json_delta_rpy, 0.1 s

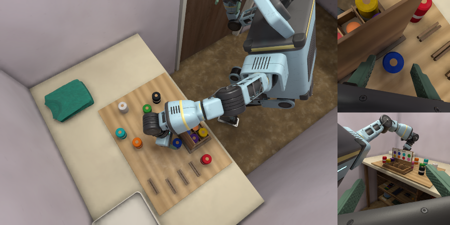R 372 -61 243, -12 99 2, 95 11 28, 110. L 366 671 113, -50 -7 -86, -14 99 0, 64. Base. Camera 336 867 1051, 11 -31 -94, -93 -38 1

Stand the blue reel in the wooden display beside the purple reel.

{"left": {"position": {"x": -0.3, "y": -0.4, "z": -0.7}}}
